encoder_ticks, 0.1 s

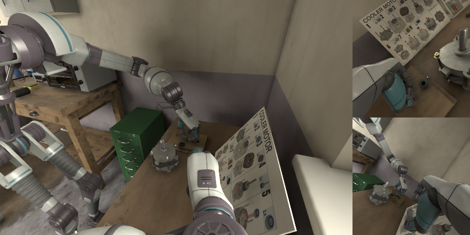R joints 76 30 -42 72 119 -80 -76, 771 -63 169, -9 56 -82, -14 81 57, 19, tips 24 31 133, 25 86 135, 8 54 93. L joints 64 61 -57 113 47 -55 31, 668 266 25, -3 1 -100, -94 35 3, 0, tips 24 -44 133, 27 -69 136, 8 -55 83. Torso joints 457. Base. Camera 811 -359 535, -27 82 -51, 96 28 -4
2918,2388,1566,2862,3404,1138,1182,19,24,31,133,25,86,135,8,54,93,2781,2744,1402,3337,2580,1417,2406,0,24,-44,133,27,-69,136,8,-55,83,457,0,0,2048

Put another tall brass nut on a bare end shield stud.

2918,2388,1566,2862,3404,1138,1183,19,24,30,133,25,86,135,8,55,93,2786,2748,1406,3343,2587,1409,2406,0,25,-51,131,28,-62,133,8,-55,80,457,0,0,2048
